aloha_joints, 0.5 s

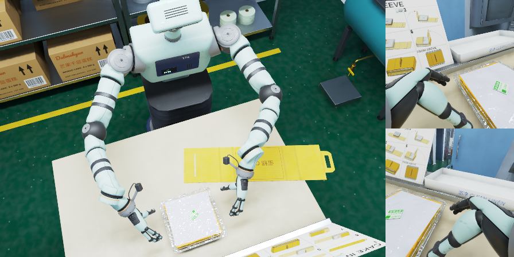R joints 73 48 -33 54 104 -67 38, 734 -238 83, -2 59 -81, 100 -1 -3, 81, tips 13 -10 103, 18 89 104, 3 90 105. L joints 84 36 -55 65 82 -55 75, 723 32 87, 1 -60 -80, -100 -6 3, 81, tips 13 10 103, 18 -89 104, 3 -90 105. Torso joints 166. Base. Camera 1159 -174 1335, -52 11 -84, 26 96 -3
[1.468, 0.636, -0.954, 1.128, 1.437, -0.965, 1.312, 1.00, 0.013, 0.010, 0.103, 0.018, -0.089, 0.104, 0.003, -0.090, 0.105, 1.271, 0.834, -0.582, 0.943, 1.807, -1.161, 0.670, 1.00, 0.013, -0.010, 0.103, 0.018, 0.089, 0.104, 0.003, 0.090, 0.105, 0.166, 0.000, 0.000, 0.000]

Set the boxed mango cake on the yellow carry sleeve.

[1.473, 0.612, -0.961, 1.089, 1.418, -0.956, 1.306, 1.00, 0.013, 0.010, 0.103, 0.018, -0.089, 0.104, 0.003, -0.089, 0.105, 1.276, 0.830, -0.587, 0.934, 1.795, -1.157, 0.674, 1.00, 0.013, -0.010, 0.103, 0.018, 0.089, 0.104, 0.003, 0.090, 0.105, 0.166, 0.000, 0.000, 0.000]
